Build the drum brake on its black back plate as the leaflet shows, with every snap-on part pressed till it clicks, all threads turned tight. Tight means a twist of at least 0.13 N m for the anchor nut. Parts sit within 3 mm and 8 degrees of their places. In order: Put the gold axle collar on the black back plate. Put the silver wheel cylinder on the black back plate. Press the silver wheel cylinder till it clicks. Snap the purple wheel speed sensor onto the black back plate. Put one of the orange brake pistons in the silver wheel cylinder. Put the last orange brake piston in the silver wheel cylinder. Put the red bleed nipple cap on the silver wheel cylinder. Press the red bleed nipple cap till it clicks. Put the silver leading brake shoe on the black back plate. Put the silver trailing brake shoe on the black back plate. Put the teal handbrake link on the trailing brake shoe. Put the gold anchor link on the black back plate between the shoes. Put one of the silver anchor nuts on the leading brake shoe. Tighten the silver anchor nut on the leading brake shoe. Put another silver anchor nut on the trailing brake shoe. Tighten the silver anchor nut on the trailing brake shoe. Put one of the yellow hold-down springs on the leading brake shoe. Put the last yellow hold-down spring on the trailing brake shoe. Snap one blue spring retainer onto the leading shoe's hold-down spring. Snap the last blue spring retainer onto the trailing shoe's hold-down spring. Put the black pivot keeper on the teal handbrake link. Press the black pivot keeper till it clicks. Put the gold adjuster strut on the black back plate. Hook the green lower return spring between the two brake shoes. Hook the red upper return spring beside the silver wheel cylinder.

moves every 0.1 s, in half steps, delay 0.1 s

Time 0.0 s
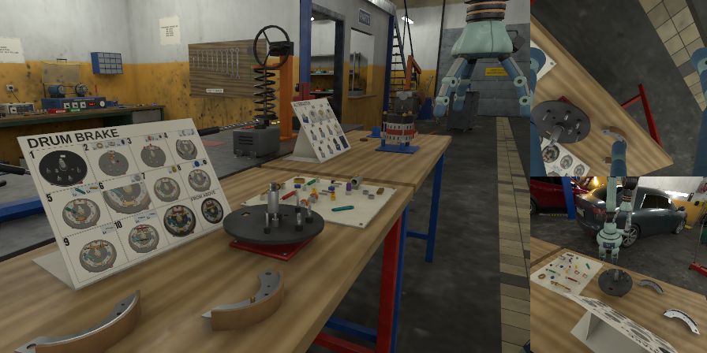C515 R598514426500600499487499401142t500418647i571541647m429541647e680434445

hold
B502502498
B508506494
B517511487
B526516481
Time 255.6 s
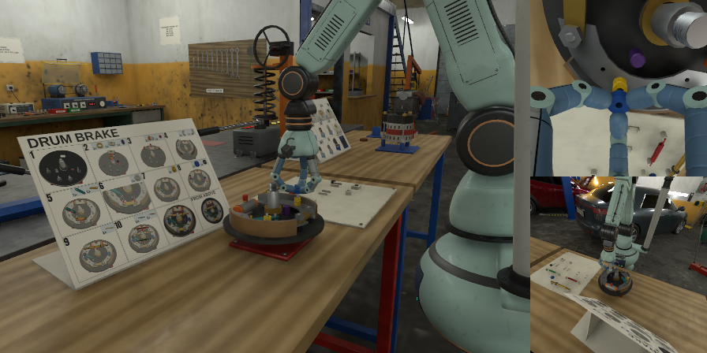C515 R519565461500600500436500577016t500484632i514508632m487508631e573441435

R500502500
R500506500i488492491m510493493
R498512499
R498516499
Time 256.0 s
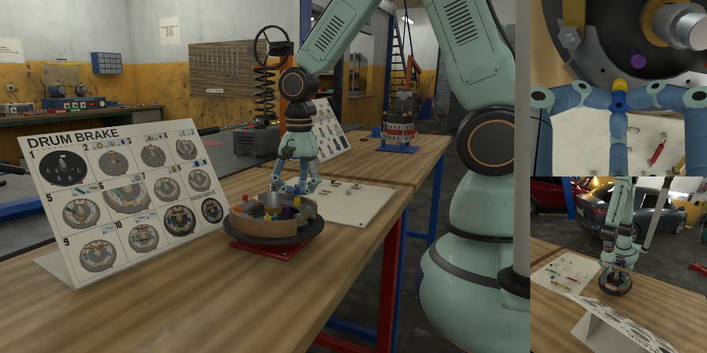C515 R519567461500600500436500577016t500484632i514508632m487508631e572441435

R500512500
hold
hold
R500508500t500511493i486490489m513492491
R500512500t500516488i479487481m520488483
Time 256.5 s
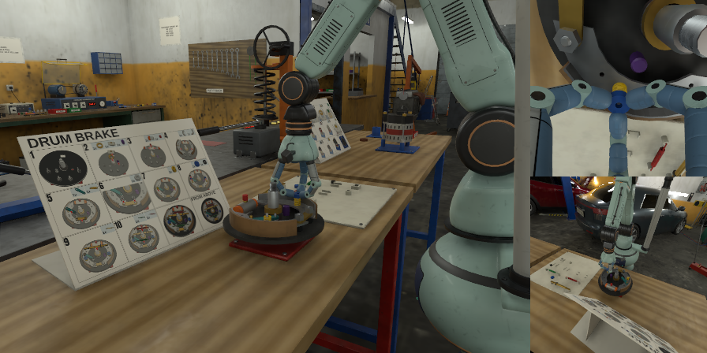C515 R519568461500600500436500576016t500484632i514508632m486507631e571441436

R500516500t500517487i478486479m521487481
R500522500
R500524500i477487480m522487480
R500528500
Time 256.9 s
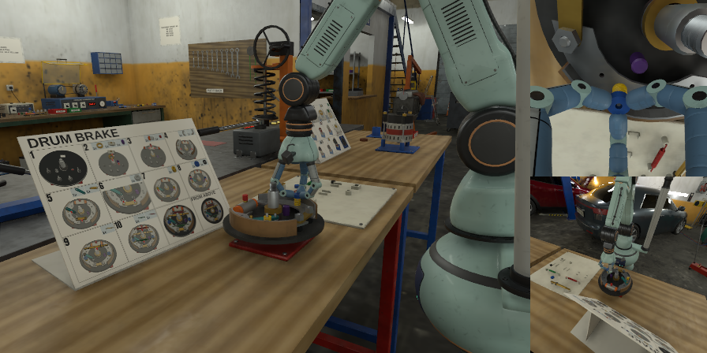C515 R519569461500600500436500576016t500484630i514508631m486507630e570442436

R500528500
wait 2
R500518500
R500508500
R500500500
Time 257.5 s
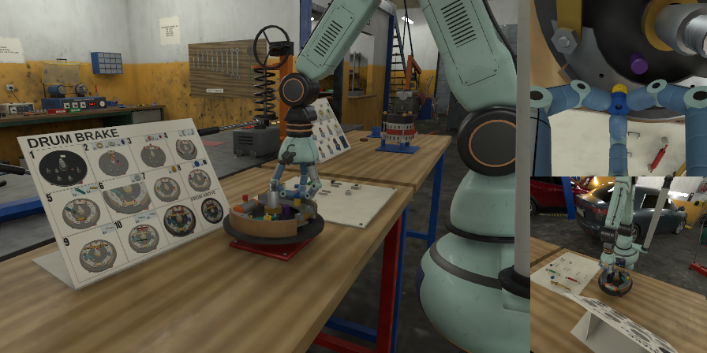C515 R519569461500600500436500576016t500484630i514508630m486507630e571442436

R500494500
R500494500
R500494500
hold
hold
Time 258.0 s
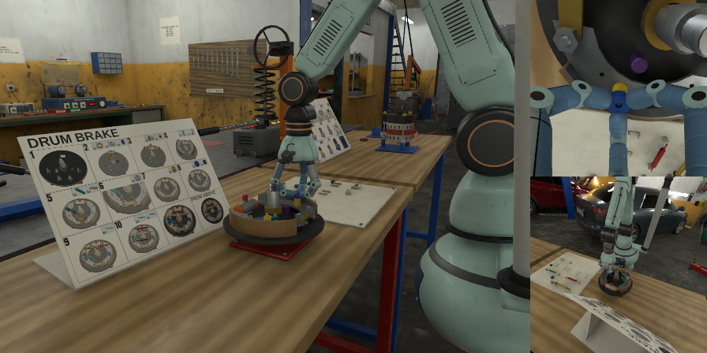C515 R519568461500600500436500576016t500484632i514508632m487507632e571442436

Rt500509494i487493491m513493491
Rt500500499i499500500m501500500
Rt500498500i502501500m498501500
Rt500496500i504502500m496502500
Rt500496500
Rm497502500
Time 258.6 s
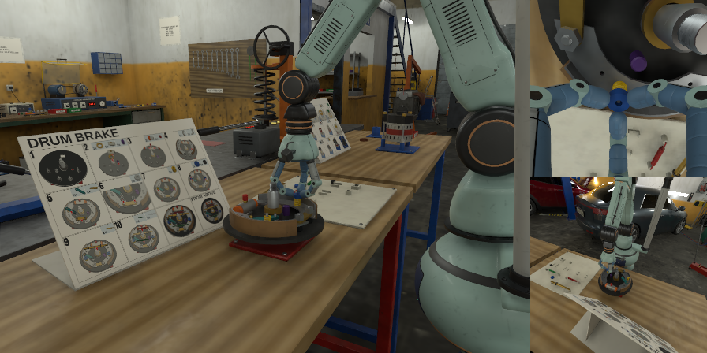C515 R519567461500600500436500576022t500480632i517510632m484509632e571441435

Rt500499500
hold
R500490503
R499470507
R503458531500506500500t500498500i502501500m498502500
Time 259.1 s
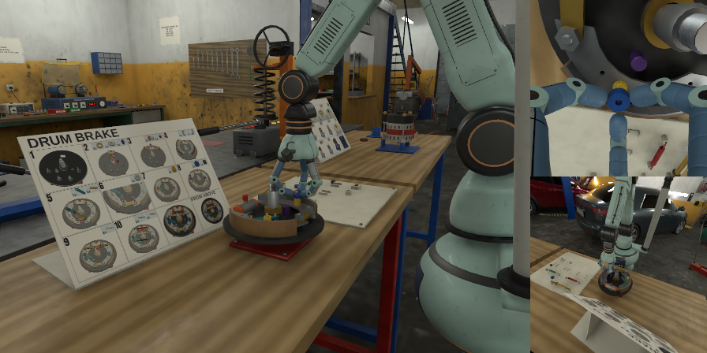C515 R519566461500600500436500576025t500479632i518510632m482510632e573441435

R506462568500512500500
R506476593500516500500t500498501
R507492604500516500500
R507504607501516498500
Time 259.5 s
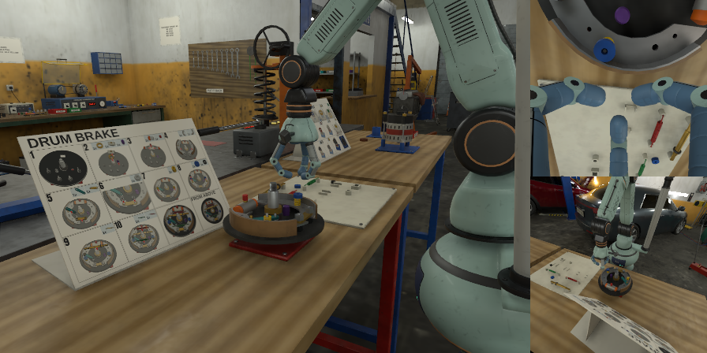C515 R520559477500600499443501582029t500477632i520511632m480512632e573442440

R509510609503518500500
R508512606503518500500
R507514607501518498500
R507518607503518500500
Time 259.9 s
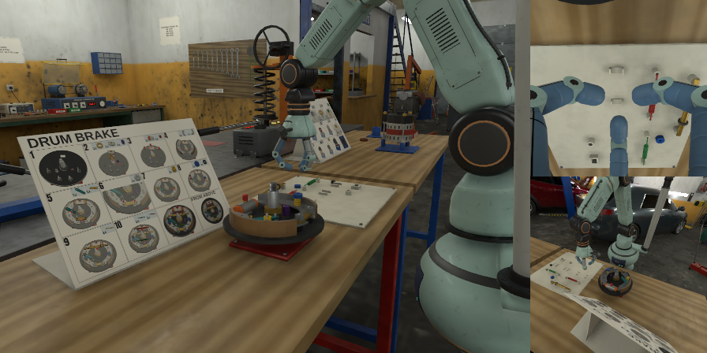C515 R521560501500600499454501589030t500477633i520511632m480512632e568448452

R509518609502518501500
R508520606502518501500
R508524606503518500500
R507526604503516500500
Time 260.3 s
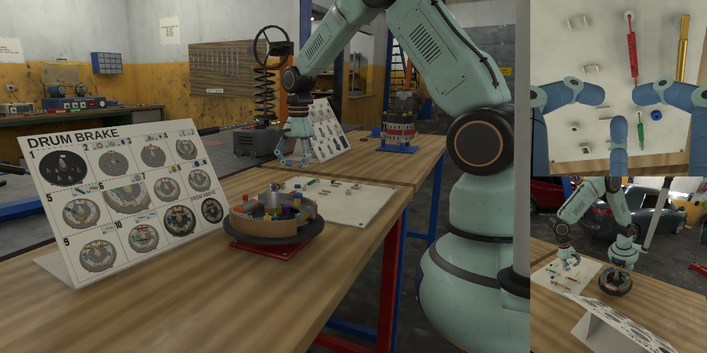C515 R523565525500600499467501594030t500477633i520511632m480512632e565458467

R507532602500516500500
R507542594500516500500
R505552585503514500500
R503556562503510500500
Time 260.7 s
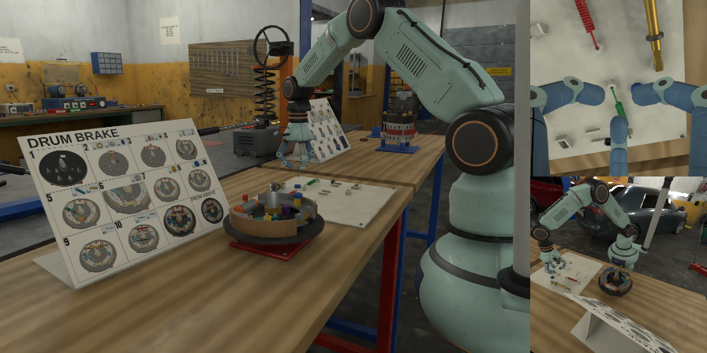C515 R524573547500600499479501598030t500477633i520511632m480512632e562473482

R501552530
R499536507
hold
R498502499
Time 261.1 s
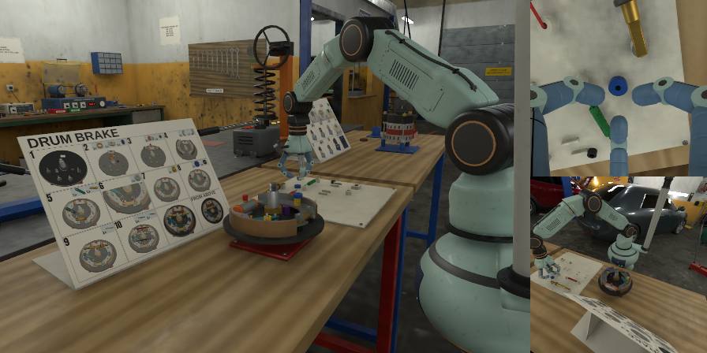C515 R525582553500600499482501598030t500477633i520511632m480512632e561479486

hold
hold
R501516498
R503530497500502500500
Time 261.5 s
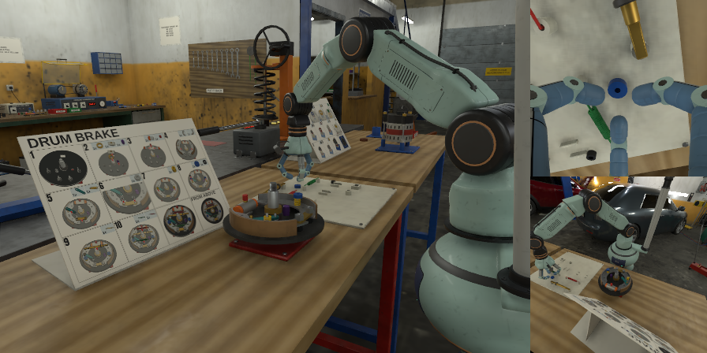C515 R525583553500600500482500598030t500477633i520511632m480512632e561479487

R501532498
R500524500
R500514500
hold
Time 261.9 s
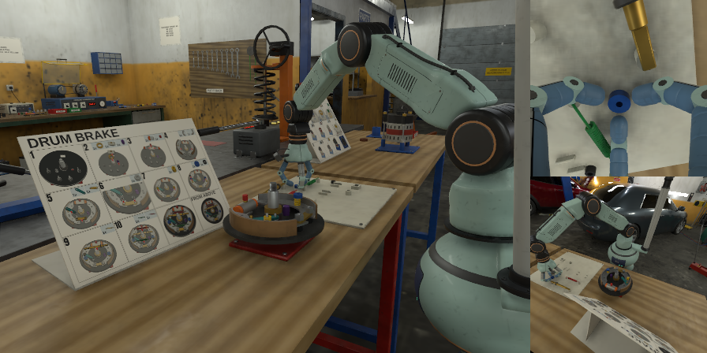C515 R525589553500600500483500599030t500477633i520511632m480512632e560482488

hold
Rt500506499i496498500m504498500
Rt500506500
Ri496498500m504497500
Rt500504500i496498500m504497500
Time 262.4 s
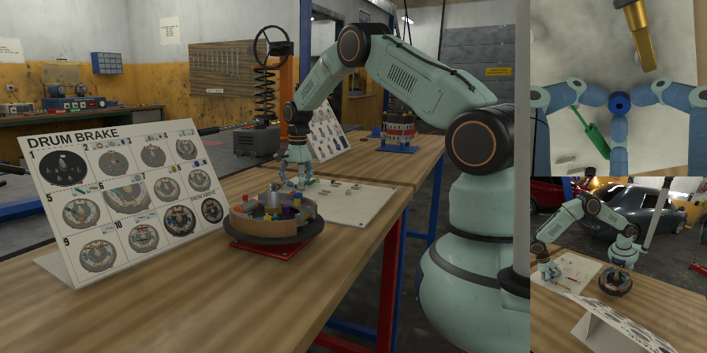C515 R525589553500600500483500599022t500482633i517510632m483510632e560482488

Rt500504500i496498500m504497500
Ri496498500m504498500
Rt500502497i496498497m504498497
Rt500506495i491495493m509495493
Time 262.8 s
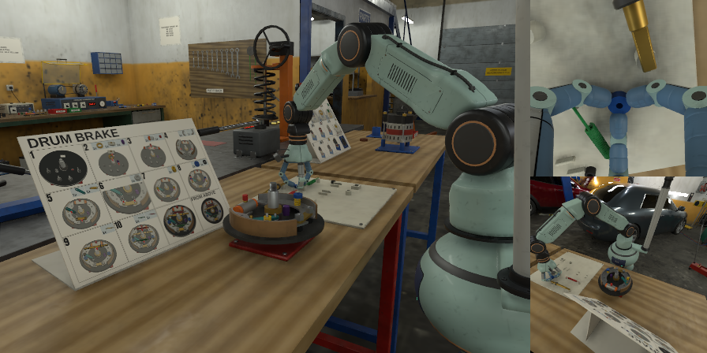C515 R525588553500600500483500599017t500484633i515508633m485508633e560482488

R502500501t500509493i487493490m513493490
R502492501m512493491
R500482500t500508495
R500472500
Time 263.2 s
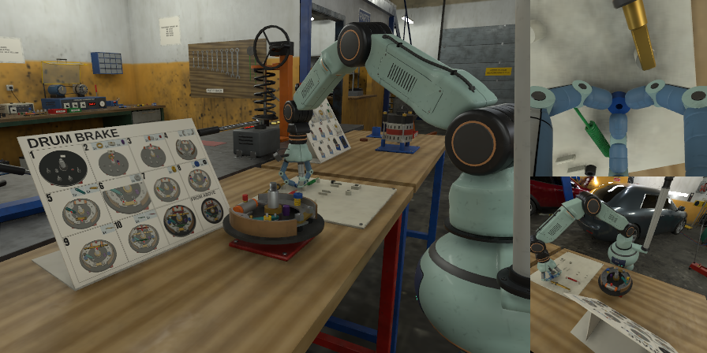C515 R525587553500600500483500599016t500484632i514508632m486508632e560481487

R500472500t500505497i492495494m508496494
R500482500
hold
hold
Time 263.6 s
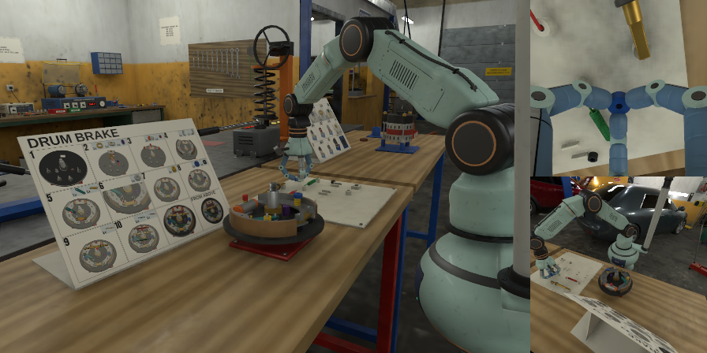C515 R525583553500600500483500598016t500484632i514508632m486508632e561479486

R500500500
R498496499
R498478493
R497458482
R492444457
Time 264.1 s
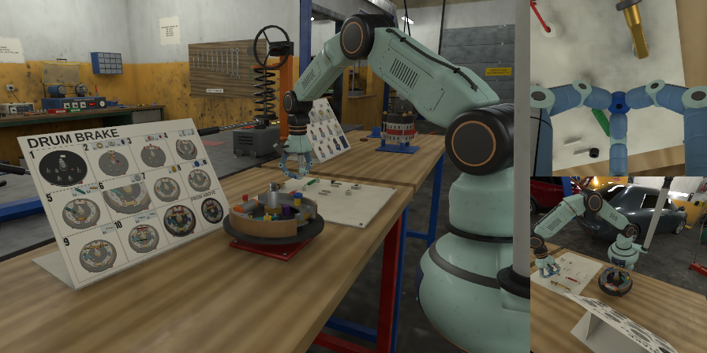C515 R524578551500600500483500598016t500484632i514508632m486508632e562475484

R485440430
R482448412500502500500i491495494m509495494
R481458404t500506496i490494492m510495493
R479464400500502500500t500507496i488494492m511494492
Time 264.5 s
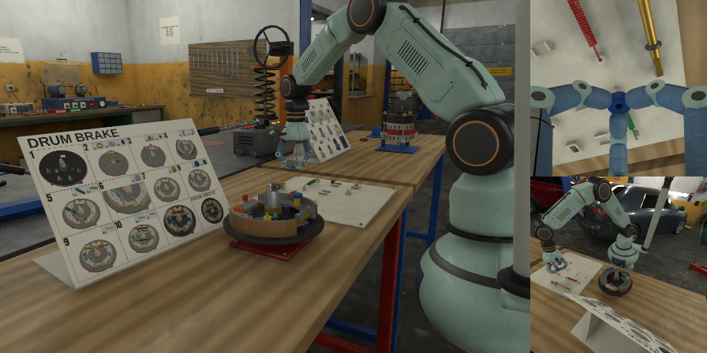C515 R521566533500600501484499599016t500484632i514508632m486508632e563461470

R478470396t500508495i488493491m512493491
R479474394497502500500
R479478394497504500500
R478480396
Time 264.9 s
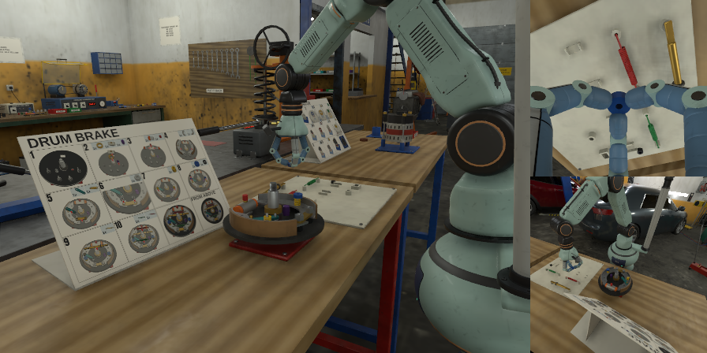C515 R516561509500600501486499599016t500484632i514508632m486508632e565451456

R478480396
R478478396498502499500
R478478396
R478480396497502500500
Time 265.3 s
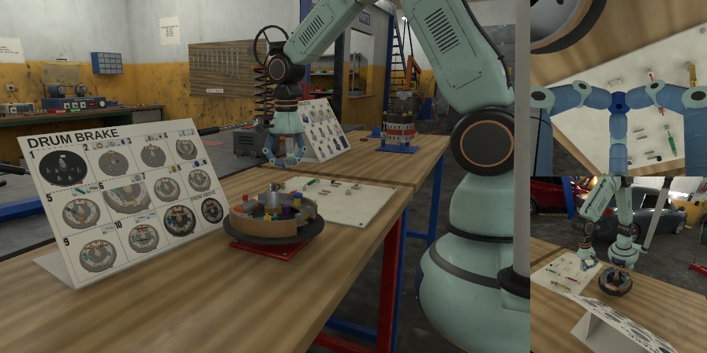C515 R512556486500600501487499599016t500484632i514508632m486508632e569444443

R477480393499502502500
R477480393499502502500
R477482393497502500500
R477486393498502499500
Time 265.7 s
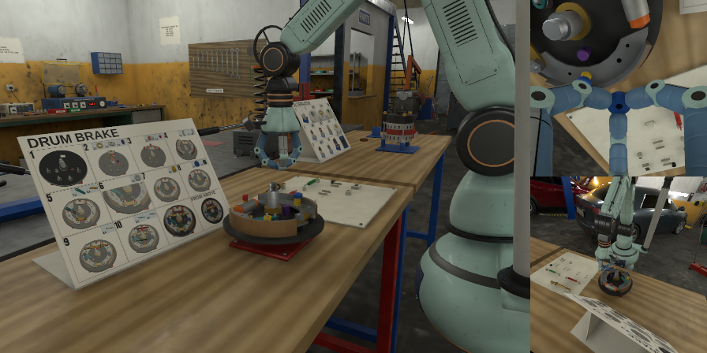C515 R507552462500600501489499599016t500484632i514508632m486508632e573440433

R478492396498502499500
R478504396497502500500
R476516397499502502500
R479540410499502502500
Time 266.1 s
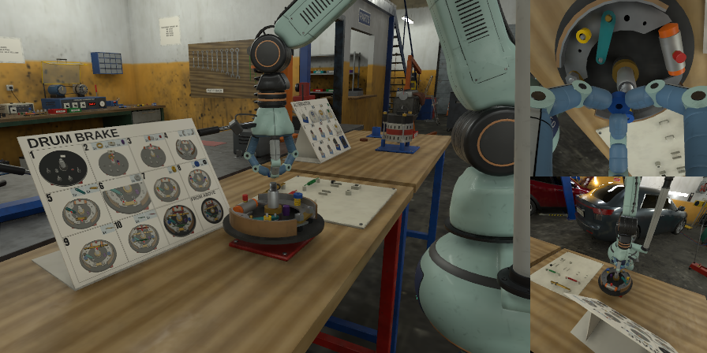C515 R503552439500600501490499600016t500484632i514508632m486508632e572440428

R485560430497502500500
R491562461
R497548487
R501528498t500506497i489494492m510495493
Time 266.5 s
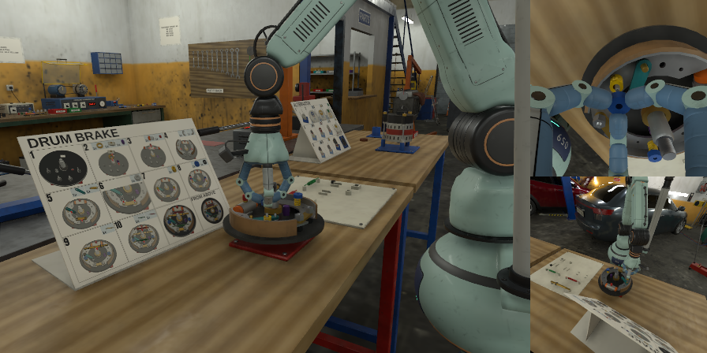C515 R501564429500600500491500600016t500484632i514508632m486508632e564443427

Rt500504498i491495494m509496494
hold
hold
R500502500
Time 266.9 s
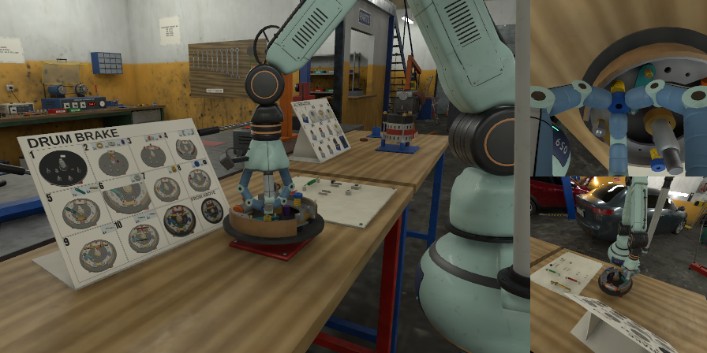C515 R501565429500600500491500600016t500484632i514508632m486508632e563443427

R500506500
R500512500
R502516501
R502512501
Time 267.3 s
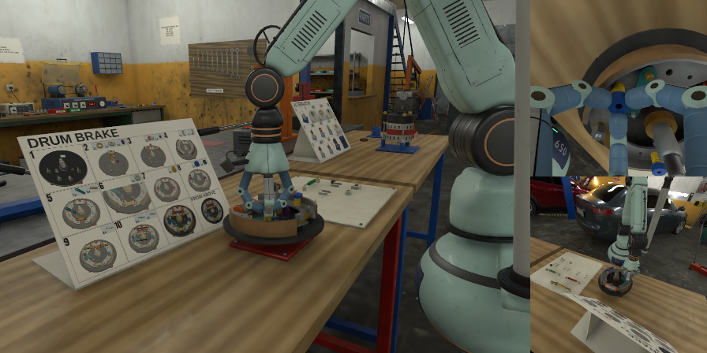C515 R501568429500600500491500600016t500484632i514508632m486508632e562444427

hold
Rt500505497i490495493m510495494
Rt500506497i488495492m511494493
Rt500509494i485492488m514492489
R500508500t500515489i478489480m521488481
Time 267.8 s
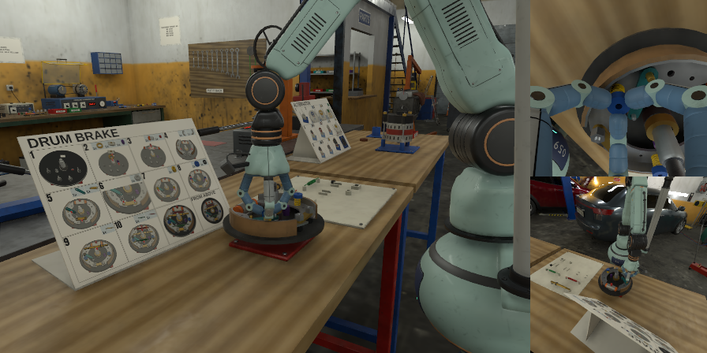C515 R501568429500600500491500600016t500484632i514507632m486508631e562444427

R500512500t500517489i477488479m522488480
R500516500
R500522500
R500526500t500517488
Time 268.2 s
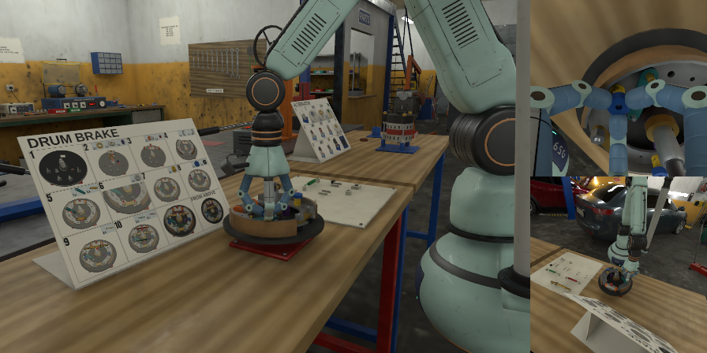C515 R501569429500600500491500600016t500484631i514508631m486508631e561444427

R500528500
R500528500
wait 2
R500518503
R500510503i477487482m523487483
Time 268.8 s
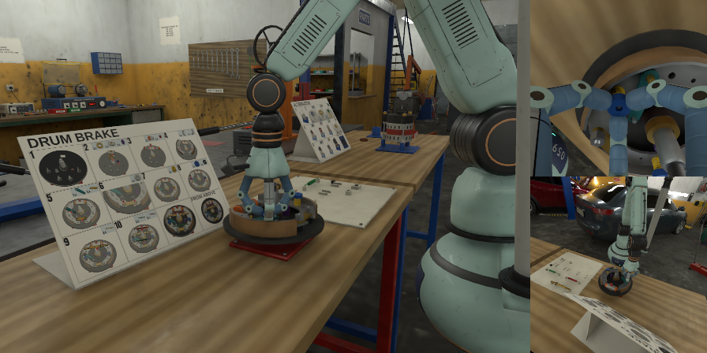C515 R501569429499600500491500600017t500484630i514508630m485508629e561444427

R499500502
R500494500
R500494500
Rt500517486i477488479m523488479
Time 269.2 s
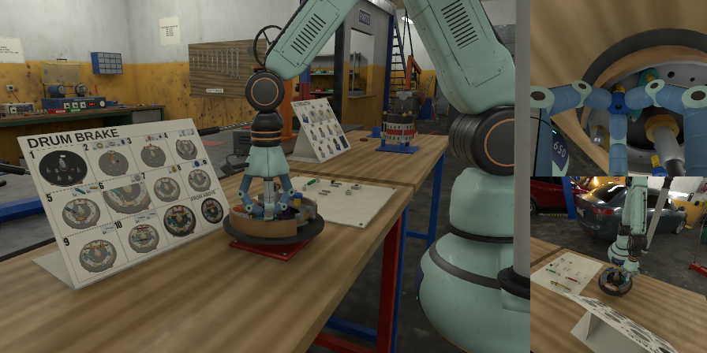C515 R501568429500600500491500600016t500484632i514507632m486507632e562444427

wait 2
Rt500509494i487493491m513493491
Rt500500501i499500500m501500500
Rt500498500i502501500m498501500
Rt500495500i504502500m496502500
hold
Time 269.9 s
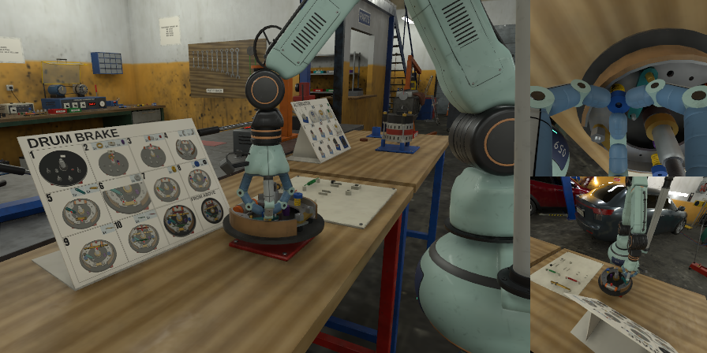C515 R501568429500600500491500600020t500482633i516508632m484508632e562444427

Rm498501500
Ri501501500m499501500
Ri501501500
R502488501
R500466503
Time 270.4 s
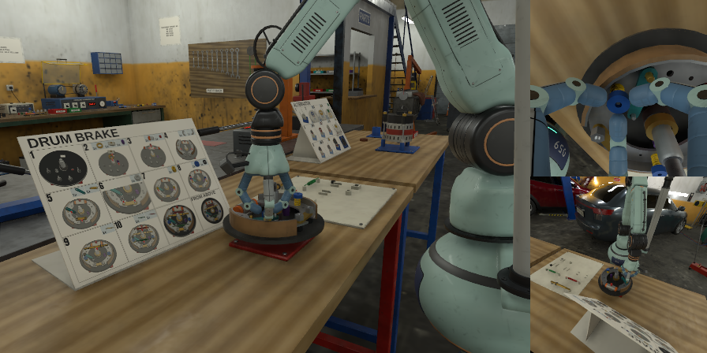C515 R501567429500600500491500600025t500479632i518510632m482510632e563444427

R507446516500496500500t500501500i499500500m501500500
R518432541500490500500
R527436567500484500500
R535456586501480498500
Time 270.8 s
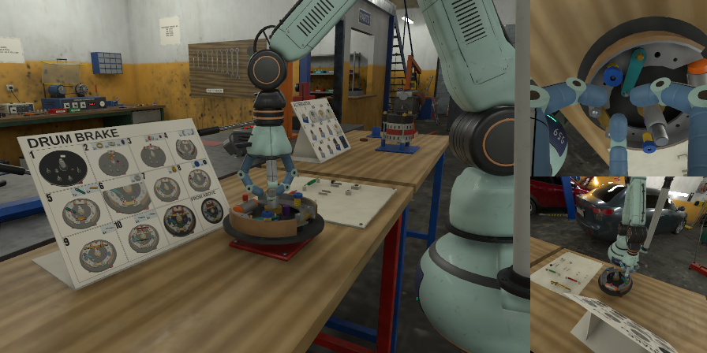C515 R503555436499600500486500599024t500480632i517510632m483510632e573439428

R542476597501478498500
R543492601501476498500
R542502600501476498500
R542510603501476498500
